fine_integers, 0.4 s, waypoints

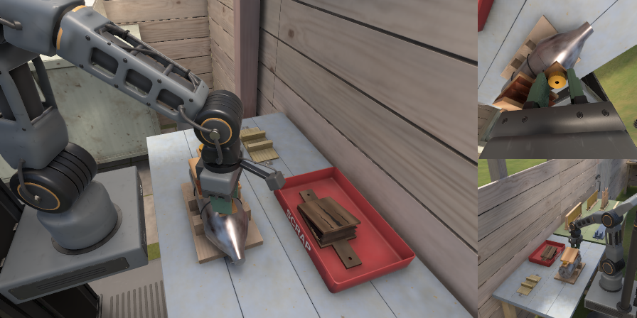R 374 -144 161, 0 0 -100, -55 -83 0, 33. Camera 290 -488 564, 24 73 -64, 95 -32 -1
37414,-14413,16101,-30060,9069,-56,3338

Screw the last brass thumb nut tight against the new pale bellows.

37363,-14381,16119,-30061,9074,-64,38
